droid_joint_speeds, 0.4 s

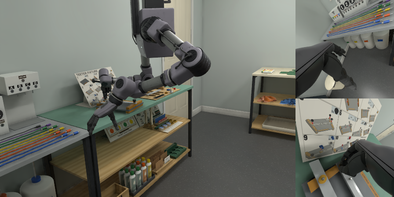R joints -12 15 108 -22 -100 95, 321 -450 76, 2 0 -100, -9 -100 0, 17, tips 15 31 124, 22 62 125, 5 64 125, -12 43 55, -28 40 51. L joints -47 62 130 7 -43 56, 321 390 133, 0 0 -100, -100 0 0, 96, tips 15 12 123, 26 -105 124, 5 -106 125, -16 -106 122, -40 -102 103. Torso joints 638. Base. Camera 284 1428 541, -15 -95 -26, -98 17 -4

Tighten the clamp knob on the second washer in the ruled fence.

[-0.01, 0.00, 0.01, -0.01, 0.03, -0.02, 0.83, -0.002, -0.026, 0.008, 0.000, 0.010, 0.004, 0.000, 0.020, 0.006, 0.000, 0.000, 0.000, 0.000, 0.000, 0.000, -0.01, 0.01, 0.00, -0.01, 0.01, 0.02, 0.00, 0.000, 0.000, 0.000, 0.000, 0.000, 0.000, 0.000, 0.000, 0.000, 0.000, 0.000, 0.000, 0.000, 0.000, 0.000, 0.000, 0.000, 0.000, 0.000]
